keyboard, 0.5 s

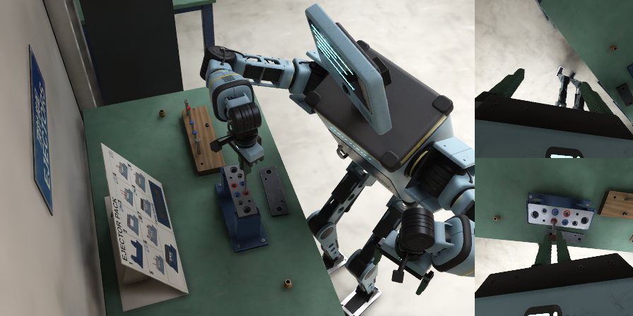R 4 1248 992, 0 100 0, -57 0 82, 11. L 373 1232 643, 1 100 0, -74 0 67, 110. Base. Camera 1510, -1 77 64, 100 1 0

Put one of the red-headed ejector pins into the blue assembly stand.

R> d1 f11 x11
